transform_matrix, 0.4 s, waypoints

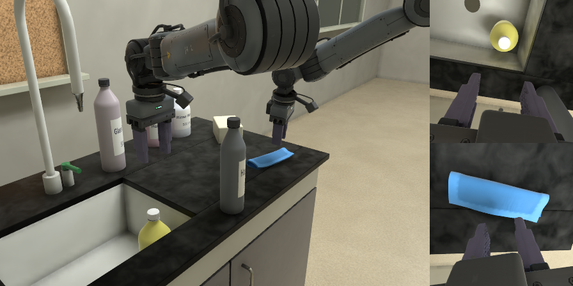R 235 -284 91, 12 -11 -99, 24 -96 14, 35. L 296 162 179, 0 0 -100, 0 -100 0, 55. Base. Camera -273 632 503, 59 -71 -39, -77 -64 0
right matrix: 0.964 0.239 0.118 0.235 0.252 -0.961 -0.111 -0.284 0.087 0.137 -0.987 0.091; gripper: 0.035
left matrix: 1.000 0.000 0.001 0.296 0.000 -1.000 0.001 0.162 0.001 -0.001 -1.000 0.179; gripper: 0.055
base: 0.000 0.000 0.000

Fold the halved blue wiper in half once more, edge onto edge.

right matrix: 0.989 -0.151 0.001 0.243 -0.151 -0.989 -0.005 -0.284 0.002 0.005 -1.000 0.100
left matrix: 1.000 0.001 0.003 0.296 0.001 -1.000 0.001 0.162 0.003 -0.001 -1.000 0.179
